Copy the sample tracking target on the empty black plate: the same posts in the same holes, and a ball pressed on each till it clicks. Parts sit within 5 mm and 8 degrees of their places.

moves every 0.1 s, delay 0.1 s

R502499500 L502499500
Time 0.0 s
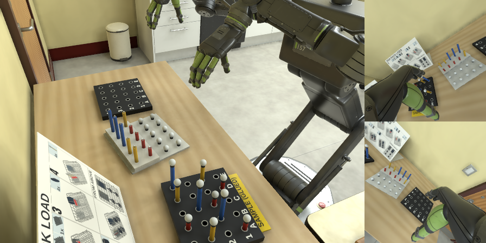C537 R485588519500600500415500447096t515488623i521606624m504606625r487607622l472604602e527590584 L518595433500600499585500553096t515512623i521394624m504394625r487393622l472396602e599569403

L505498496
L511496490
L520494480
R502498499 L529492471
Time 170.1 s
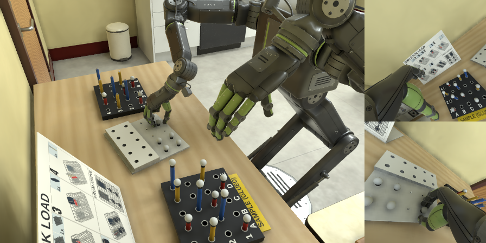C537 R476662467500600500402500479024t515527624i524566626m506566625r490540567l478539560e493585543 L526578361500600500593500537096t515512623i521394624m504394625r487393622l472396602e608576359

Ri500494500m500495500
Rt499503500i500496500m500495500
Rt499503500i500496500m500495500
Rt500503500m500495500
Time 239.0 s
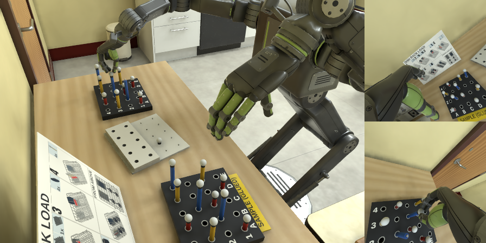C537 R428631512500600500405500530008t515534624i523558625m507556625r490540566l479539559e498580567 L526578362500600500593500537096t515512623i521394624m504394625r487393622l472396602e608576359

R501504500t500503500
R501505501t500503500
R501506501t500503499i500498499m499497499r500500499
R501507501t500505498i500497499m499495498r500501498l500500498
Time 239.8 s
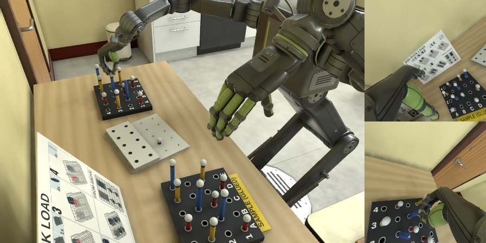C537 R428633511499600500405500530005t515536623i524556625m506556626r490540562l479539556e498581567 L526578361500600500593500537096t515512623i521394624m504394625r487393622l472396602e608576359

R501503502t500506499i499497499m500495498
R501496501t500502499i500499499m500498499r500500501l500500501
R501488501t500499500i500501500m500501500
R504483496t500496500i500503500m500503500
R509483490t500495500i500505500m500505499
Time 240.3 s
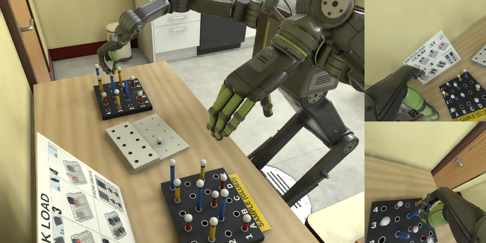C537 R428630511500600500405500530007t515535624i524557625m506557626r490540563l478540557e498580566 L526578362500600500593500537096t515512623i521394624m504394625r487393622l472396602e608576359

R517492479t500492500i500510500m500511499r500500502l500500501
R524501469t500494501m500509500
R528509462m500506500r500500502l500500502
R529512460r500500502l501500501
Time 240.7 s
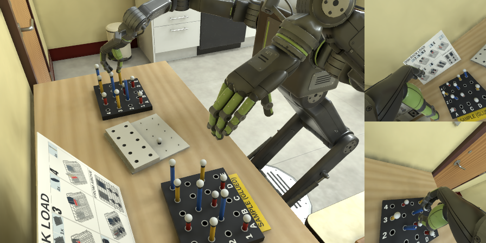C537 R434628503500600500405500530022t515528624i524565625m506566625r490540564l478540558e497579563 L526578362500600500593500537096t515512623i521394624m504394625r487393622l472396602e608576359

R530514460l501500501
R531513460
R531513460l500499501
R531514460
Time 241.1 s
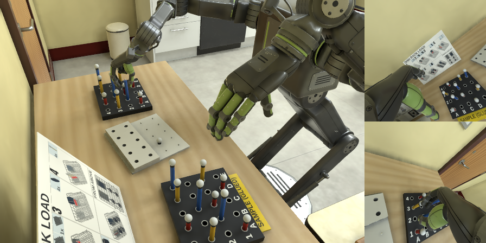C537 R448634483499600500405499530026t515527625i524567625m506568625r490540566l479540559e493581548 L526578361500600500593500537096t515512623i521394624m504394625r487393622l472396602e608576359

R530514460
R530513460
R530514460
R530514461
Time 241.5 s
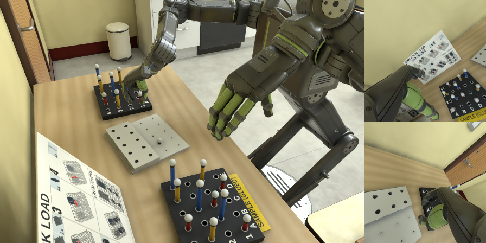C537 R461641465499600500405499530026t515527625i524567625m506568625r490540566l478539560e493584532 L526578361500600500593500537096t515512623i521394624m504394625r487393622l472396602e608576359

R530514461
R529515461
R527516465
R523516472
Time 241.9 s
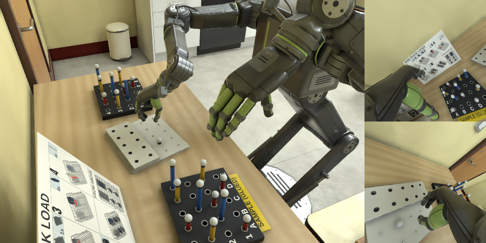C537 R472647450499600500405499530026t515527625i524567625m506568625r490540566l478539560e495588519 L526578361500600500593500537096t515512623i521394624m504394625r487393622l472396602e608576359

R515513482
R507511492
R502507498
R501504500
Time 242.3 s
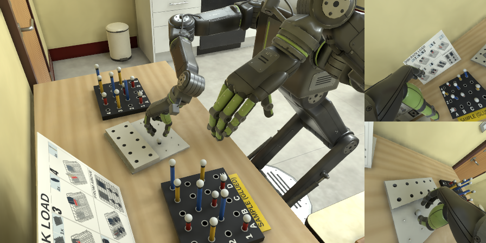C537 R479653441499600500405499530026t515527625i524567625m506568625r490540566l478539560e498592509 L526578361500600500593500537096t515512623i521394624m504394625r487393622l472396602e608576359

R501501501
hold
hold
hold
hold
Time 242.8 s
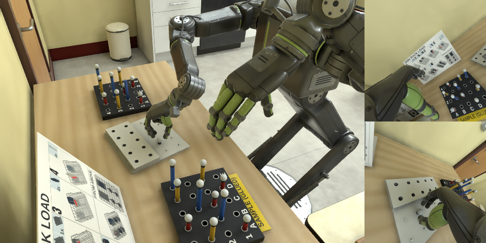C537 R479654441499600500405499530026t515527625i524567625m506568625r490540566l478539560e499592509 L526578361500600500593500537096t515512623i521394624m504394625r487393622l472396602e608576359

hold
R501505501
R501511501
R501513501
R500511502
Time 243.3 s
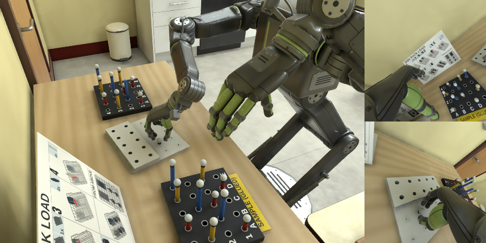C537 R479658441500600500405500530026t515527625i524567625m506568625r490540566l478539560e499594509 L526578361500600500593500537096t515512623i521394624m504394625r487393622l472396602e608576359

R501508502
R501505501
R501502501
hold
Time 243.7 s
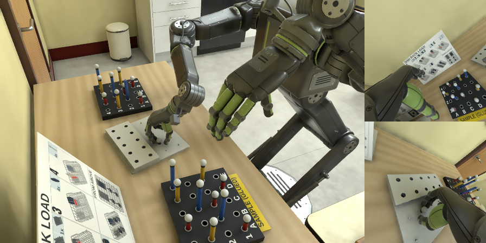C537 R479661441499600500405499530026t515527625i524567625m506568625r490540566l478539560e499596508 L526578361500600500593500537096t515512623i521394624m504394625r487393622l472396602e608576359

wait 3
Rt500505500i500496500m500495500
R500499501
Rt500505500m500495500
Rt500505500i500496500m500495500
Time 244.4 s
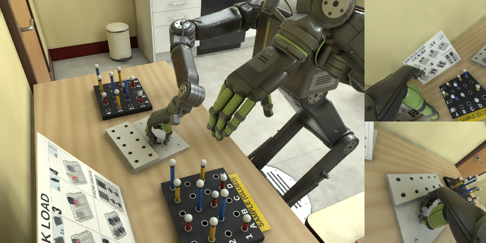C537 R479661441499600500405499530019t515530625i524564625m506564625r490540566l478539560e499596508 L526578361500600500593500537096t515512623i521394624m504394625r487393622l472396602e608576359

Rt500505500m500495500
Rt500505500i500496500m500495500
Rt499500500i500496501m500500499
Ri500496500m500500499
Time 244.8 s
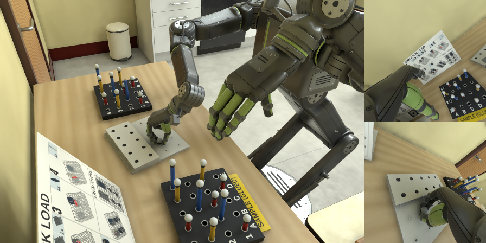C537 R479661441499600500405499530011t516534625i524561625m506560626r490540566l478539560e499596508 L526578361500600500593500537096t515512623i521394624m504394625r487393622l472396602e608576359

Rt500505498i499500499m500497498
Rt501511497i499499498m500495499r500500497l501501498
Rt501508498i499500499
Rt500503500m500497500r500500497l501500497
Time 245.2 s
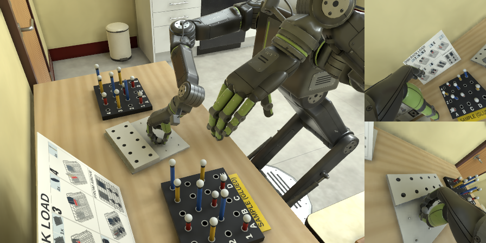C537 R479661441499600500405499530007t515536624i523559625m506559625r490540566l479539559e499596508 L526578361500600500593500537096t515512623i521394624m504394625r487393622l472396602e608576359

R500495502t499503499i500498499m500497499r500500497l500500498
R499487504r500500497l500500498
R494480512l500500498
R488477524r500501498l500501498
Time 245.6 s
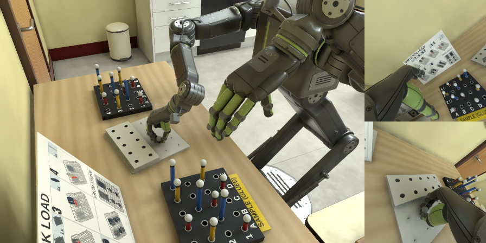C537 R478658442499600500405499530007t515537624i524559624m506559625r490540561l479539556e498593511 L526578361500600500593500537096t515512623i521394624m504394625r487393622l472396602e608576359

R481477535
R477479541
R476480544i500499500m500496498r500501499l500501499
R476480545
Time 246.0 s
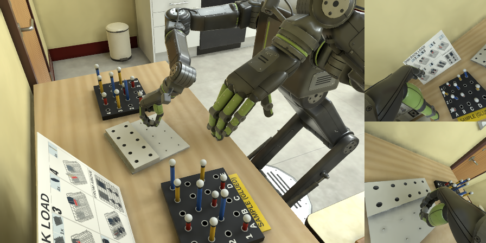C537 R470649456499600500405499530007t515537624i524559624m506559625r490541560l478540554e493587527 L526578362500600500593500537096t515512623i521394624m504394625r487393622l472396602e608576359

R475480544
R475480544
R476481545
R475480545
